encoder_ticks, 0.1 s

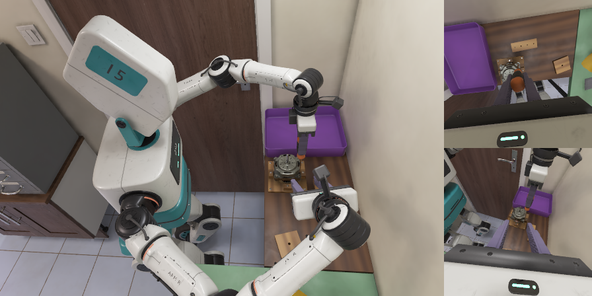R joints 90 50 -57 76 -54 94 -52, 505 -183 323, -1 77 -64, 100 0 0, 50. L joints 113 -2 -100 45 -66 99 37, 550 8 240, 0 0 -100, -16 -99 0, 29. Torso joints 279. Base. Camera 347 -581 970, -6 66 -75, 99 -8 -15
3070,2615,1397,2912,1439,3120,1461,50,3336,2025,914,2558,1296,3178,2473,29,279,0,0,2048

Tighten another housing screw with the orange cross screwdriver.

3070,2615,1396,2912,1439,3120,1462,50,3343,2020,894,2553,1316,3172,2761,0,279,0,0,2048
